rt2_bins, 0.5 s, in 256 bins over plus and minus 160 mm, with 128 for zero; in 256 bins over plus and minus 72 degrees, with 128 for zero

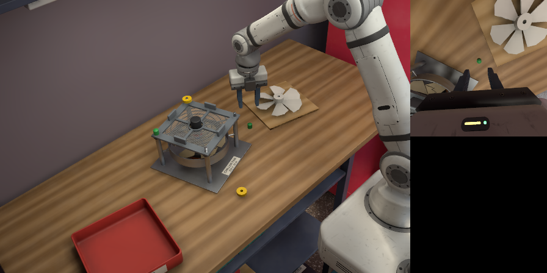R 585 12 106, 0 0 -100, -58 -81 0, 42. Camera -188 773 941, 60 -44 -66, -66 -75 -9

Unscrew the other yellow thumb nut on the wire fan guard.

0 167 177 181 129 128 26 158
